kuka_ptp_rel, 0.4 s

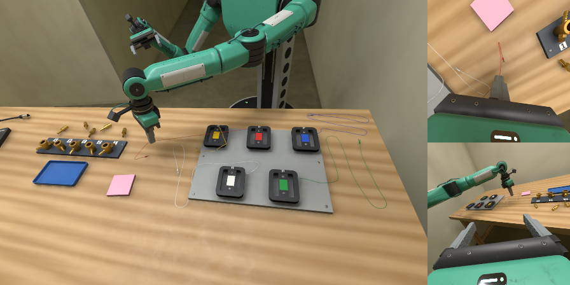R joints 26 27 8 114 -86 79 -26, 573 -228 186, 39 91 -16, 90 -41 -14, 110. L joints 91 8 -87 30 -95 85 -164, 852 160 74, 15 0 -99, -12 -99 -2, 0. Torso joints 494. Camera 1005 723 586, -40 -55 -74, -71 70 -13

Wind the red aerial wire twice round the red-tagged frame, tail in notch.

R: PTP_REL {A1 0.08, A2 -0.04, A3 -0.13, A4 -0.06, A5 -0.08, A6 -0.02, A7 0.01}
L: PTP_REL {A1 -0.85, A2 6.25, A3 -0.54, A4 0.76, A5 -3.35, A6 -11.36, A7 0.93}
L: GRIP(1.2)
